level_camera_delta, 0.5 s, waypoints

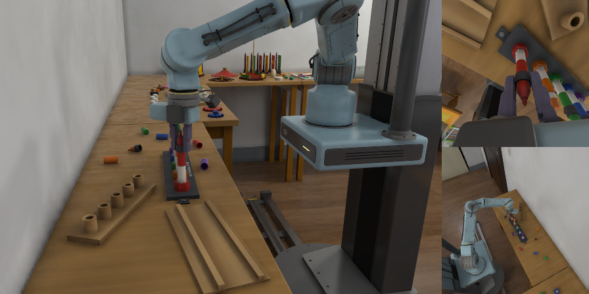R -77 247 783, 0 100 0, -88 0 47, 20. Base. Camera 361, 0 30 95, 100 0 0

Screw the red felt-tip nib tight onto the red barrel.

R500501500500495500512 B500500500
